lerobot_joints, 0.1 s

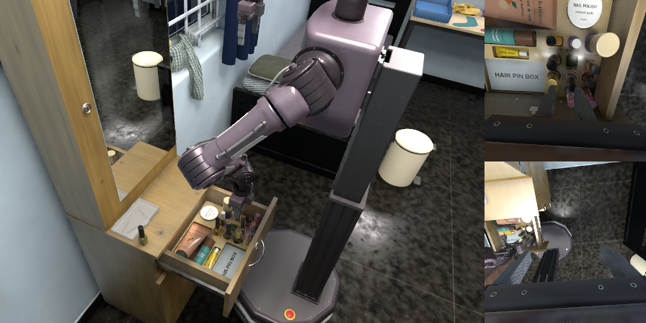R joints 153 44 -130 123 -76 40 158, 392 -209 1241, 0 0 -100, 0 -100 0, 110. L joints 45 34 -113 95 -39 -40 139, 233 120 716, 0 -1 -100, -1 -100 1, 28. Torso joints 853. Base. Camera -35 886 1730, 25 -69 -68, -91 -41 8
{"right_j1.pos": 153.2, "right_j2.pos": 44.3, "right_j3.pos": -130.1, "right_j4.pos": 122.6, "right_j5.pos": -75.9, "right_j6.pos": 39.8, "right_j7.pos": 157.6, "right_grip.pos": 100, "left_j1.pos": 44.5, "left_j2.pos": 33.6, "left_j3.pos": -113.2, "left_j4.pos": 95.0, "left_j5.pos": -38.9, "left_j6.pos": -40.2, "left_j7.pos": 139.3, "left_grip.pos": 26, "t1.pos": 853.0, "forward.pos": 0.0, "left.pos": 0.0, "turn_left.pos": 0.0}

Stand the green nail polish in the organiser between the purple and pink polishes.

{"right_j1.pos": 153.2, "right_j2.pos": 44.3, "right_j3.pos": -130.1, "right_j4.pos": 122.6, "right_j5.pos": -75.9, "right_j6.pos": 39.7, "right_j7.pos": 157.7, "right_grip.pos": 100, "left_j1.pos": 49.6, "left_j2.pos": 39.4, "left_j3.pos": -112.7, "left_j4.pos": 97.8, "left_j5.pos": -42.0, "left_j6.pos": -35.9, "left_j7.pos": 137.2, "left_grip.pos": 26, "t1.pos": 853.5, "forward.pos": 0.0, "left.pos": 0.0, "turn_left.pos": 0.0}
